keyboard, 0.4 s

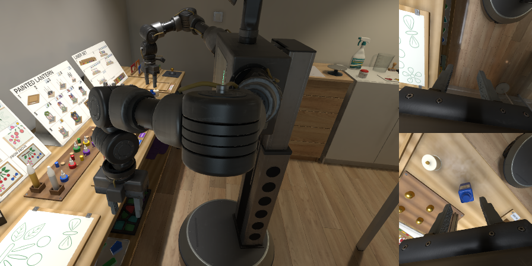R -263 544 1371, 0 100 0, 77 0 -64, 57. L -157 494 403, 0 100 0, 99 0 -11, 50. Base. Camera 668, 3 54 84, 100 -5 0

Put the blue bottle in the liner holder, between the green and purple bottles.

R> d1 f9 s1
